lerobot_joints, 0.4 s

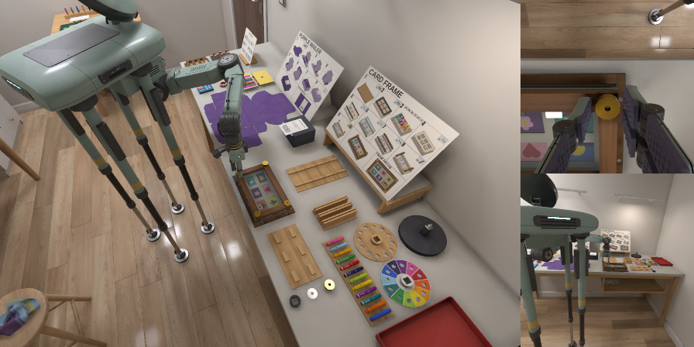R joints 54 104 90 93 -104 -89 -113, 117 -526 61, 0 0 -100, 57 82 0, 32. Torso joints 618. Base. Camera -413 -1039 920, 51 38 -77, 56 -83 -4
{"j1.pos": 54.1, "j2.pos": 104.2, "j3.pos": 90.1, "j4.pos": 93.5, "j5.pos": -104.2, "j6.pos": -89.0, "j7.pos": -113.0, "grip.pos": 27, "t1.pos": 617.8, "forward.pos": 0.0, "left.pos": 0.0, "turn_left.pos": 0.0}

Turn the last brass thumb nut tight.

{"j1.pos": 54.1, "j2.pos": 104.3, "j3.pos": 90.2, "j4.pos": 93.6, "j5.pos": -104.2, "j6.pos": -88.9, "j7.pos": -119.8, "grip.pos": 15, "t1.pos": 617.8, "forward.pos": -0.1, "left.pos": 0.0, "turn_left.pos": 0.0}
